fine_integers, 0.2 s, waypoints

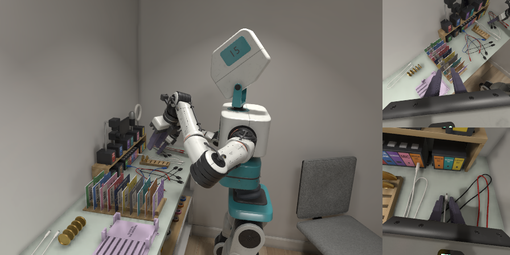R 582 -560 17, 58 -7 -82, -11 -99 0, 20. L 408 213 370, 47 -33 -82, -57 -82 0, 30. Base. Camera 128 1218 767, 12 -95 -29, -99 -14 5
58166,-55969,1673,29562,-1676,9425,1963,40823,21257,36968,27052,-8515,8551,3007,0,0,0

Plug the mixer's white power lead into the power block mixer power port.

58030,-55939,1674,29592,-1605,9395,1961,40826,21244,36967,27055,-8516,8551,3007,4,1,1
